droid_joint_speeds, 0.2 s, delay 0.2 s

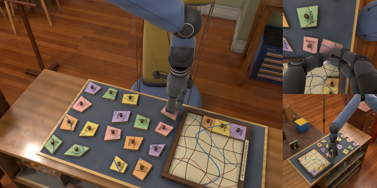R joints 102 25 -117 110 -66 4 16, 691 -64 875, 0 0 -100, -92 40 0, 4, tips 0 -14 176, 15 14 177, -15 11 177. Torso joints 705. Base. Camera 1330 -194 1646, -68 1 -74, 1 100 0

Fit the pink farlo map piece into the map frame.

[-0.16, -0.14, 0.21, -0.19, -0.15, -0.04, 1.59, 1.00, 0.000, 0.012, -0.005, 0.000, -0.010, -0.004, 0.000, -0.009, -0.005, 0.020, 0.000, 0.000, 0.00]
